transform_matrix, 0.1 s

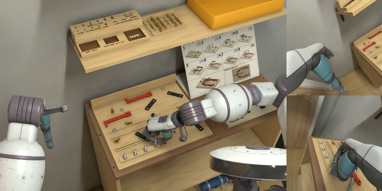R 612 87 53, 7 7 -99, 69 72 10, 0, tips 24 44 133, 28 68 135, 8 54 84. L 643 495 317, 0 0 -100, -100 0 0, 119, tips 22 14 152, 30 -130 154, 6 -130 154. Base. Camera -136 444 1195, 64 -26 -72, -40 -92 -2
right matrix: -0.722 0.688 0.072 0.612 0.692 0.719 0.074 0.087 -0.001 0.103 -0.995 0.053; gripper: 0.000; thumb: 0.024 0.044 0.133; index: 0.028 0.068 0.135; middle: 0.008 0.054 0.084
left matrix: 0.001 -1.000 -0.002 0.643 -1.000 -0.001 -0.001 0.495 0.001 0.002 -1.000 0.317; gripper: 0.119; thumb: 0.022 0.014 0.152; index: 0.030 -0.130 0.154; middle: 0.006 -0.130 0.154
base: 0.000 0.000 0.000

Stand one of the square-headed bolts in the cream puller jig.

right matrix: -0.722 0.688 0.071 0.613 0.692 0.718 0.072 0.087 -0.001 0.101 -0.995 0.054; thumb: 0.025 0.047 0.132; index: 0.028 0.064 0.134; middle: 0.009 0.055 0.081
left matrix: 0.001 -1.000 -0.003 0.644 -1.000 -0.001 -0.001 0.495 0.001 0.003 -1.000 0.317
